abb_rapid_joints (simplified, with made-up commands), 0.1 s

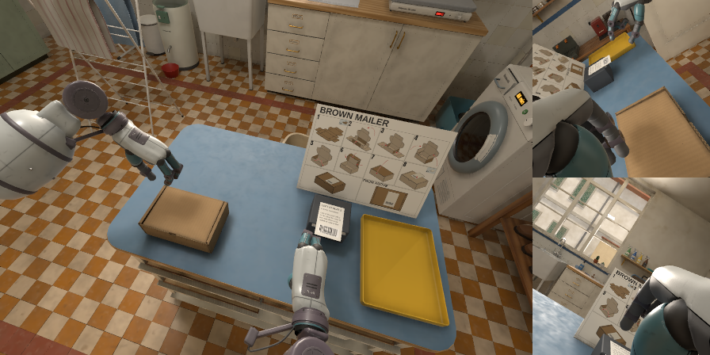R joints 61 56 -64 129 -21 -63 85, 694 -165 148, 66 6 -75, 75 2 67, 31, tips 21 23 153, 22 94 155, 8 54 93. L joints 78 43 -41 80 92 -87 -59, 780 275 160, 0 0 -100, -11 99 0, 29, tips 22 -33 153, 30 -82 154, 6 -83 154. Torso joints 469. Base. Camera 441 -116 730, 60 14 -79, 28 -96 5
T_ROB_R: MoveAbsJ [60.8,56.0,-63.6,128.8,-20.6,-63.1,84.6], v10, fine, tool0;
T_ROB_R: g_MoveTo 31.1;
T_ROB_R: Set_thumb [21.5,22.8,153.4];
T_ROB_R: Set_index [21.6,94.1,154.6];
T_ROB_R: Set_middle [8.3,54.4,93.1];
T_ROB_L: MoveAbsJ [78.4,43.0,-41.1,79.8,92.1,-86.6,-58.5], v10, fine, tool0;
T_ROB_L: g_MoveTo 29.4;
T_ROB_L: Set_thumb [21.6,-32.9,153.1];
T_ROB_L: Set_index [29.5,-82.5,154.4];
T_ROB_L: Set_middle [5.8,-82.8,154.3];
Set_torso [468.8];
Set_base [0.0,0.0,0.0];

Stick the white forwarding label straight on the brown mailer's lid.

T_ROB_R: MoveAbsJ [55.8,59.1,-62.4,126.3,-35.2,-61.3,93.0], v300, fine, tool0;
T_ROB_R: g_MoveTo 18.1;
T_ROB_R: Set_thumb [21.5,31.8,153.4];
T_ROB_R: Set_index [22.7,83.5,154.6];
T_ROB_R: Set_middle [8.2,54.1,94.0];
T_ROB_L: MoveAbsJ [78.5,42.9,-41.1,79.7,92.1,-86.7,-58.5], v20, fine, tool0;
T_ROB_L: g_MoveTo 29.6;
T_ROB_L: Set_thumb [21.7,-32.1,153.3];
T_ROB_L: Set_index [29.5,-82.8,154.6];
T_ROB_L: Set_middle [5.8,-83.4,154.9];
Set_base [-0.1,0.1,0.0];
